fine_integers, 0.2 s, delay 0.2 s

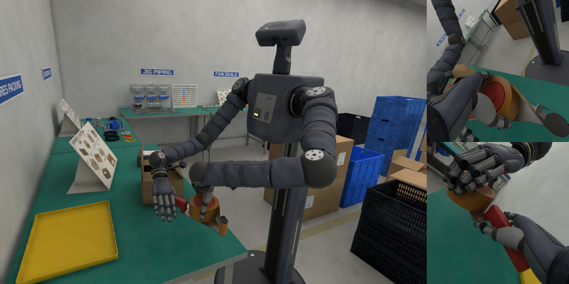R 549 37 91, 6 28 -96, 9 95 29, 70, tips 79 51 105, 25 135 107, 4 136 116, -15 127 113, -32 111 97. L 434 116 135, 4 -10 -99, 59 81 -6, 96, tips 15 5 124, 21 -112 119, 4 -111 123, -13 -109 120, -29 -106 100. Base. Camera 773 795 625, -45 -84 -30, -89 45 5
54915,3718,9086,1560,30625,4486,6959,7926,5081,10489,2503,13469,10669,373,13610,11611,-1492,12703,11296,-3232,11139,9746,43397,11630,13453,9436,29207,-1349,9600,1470,507,12386,2126,-11220,11865,399,-11076,12257,-1293,-10884,12031,-2851,-10625,10046,0,0,0

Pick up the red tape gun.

54889,3725,9115,1551,30625,4488,2443,6532,9627,7977,2575,12056,11387,446,14438,11056,-1732,14022,10258,-3932,12139,8746,43372,11634,13586,9437,29181,-1362,8662,1713,-3625,12383,2060,-9301,12375,429,-9885,12394,-1268,-10973,12009,-2844,-10630,10042,3,0,1
